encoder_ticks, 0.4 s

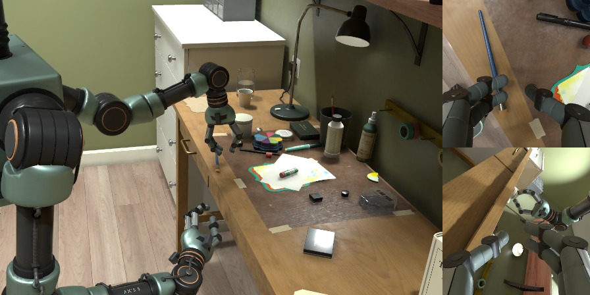R joints -15 -1 96 -73 49 28, 487 -67 12, 69 71 12, -55 41 73, 19, tips 0 -18 146, 12 17 147, -12 17 147. L joints 54 -5 54 1 -97 142, 697 176 49, 17 -8 -98, 73 -65 18, 21, tips 0 20 144, 12 -18 146, -12 -18 146. Torso joints 582. Camera -107 -1015 741, 50 75 -43, 84 -54 4
1879,2041,3137,1219,2602,2372,19,0,-18,146,12,17,147,-12,17,147,2657,1995,2659,2060,943,3667,21,0,20,144,12,-18,146,-12,-18,146,582

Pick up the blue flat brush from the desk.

1879,2041,3138,1220,2602,2372,19,0,-18,145,12,17,146,-12,17,146,2728,1995,2530,2022,895,3785,30,0,24,146,12,-23,147,-12,-23,147,582
